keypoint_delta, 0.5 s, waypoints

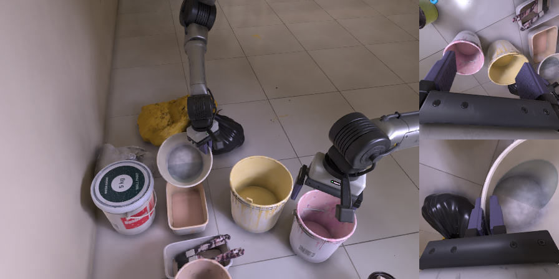R -18 740 687, 7 100 -4, -76 3 -65, 7. L 232 534 344, -13 99 -5, -91 -9 41, 94. Base. Camera 953, 0 71 70, 100 0 0

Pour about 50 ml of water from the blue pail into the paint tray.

R502504494492500504503500514 L500500500499500501499500501 B500500500
